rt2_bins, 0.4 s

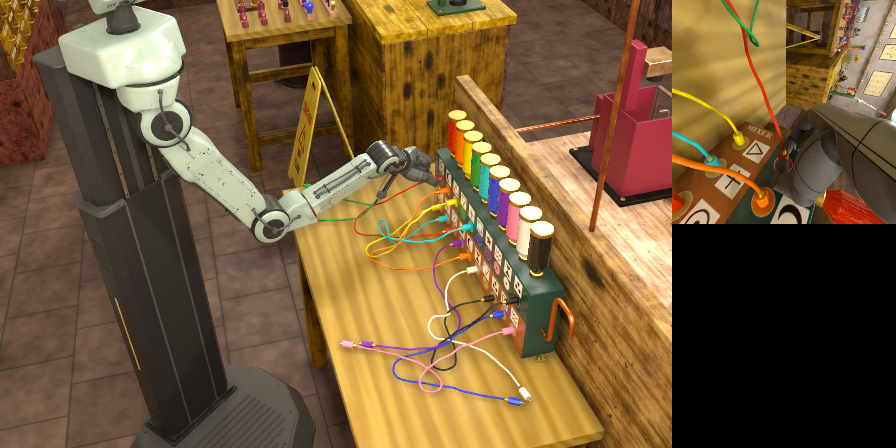R 351 678 142, 62 56 -55, -75 63 -19, 3, tips 24 40 129, 24 69 131, 8 54 75, -14 52 67. Base. Camera 1251 -811 1331, -52 60 -61, 78 62 -6

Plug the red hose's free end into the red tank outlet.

0 131 131 128 126 128 136 255 129 135 124 130 123 124 128 128 128 128 128 128 128 128 128
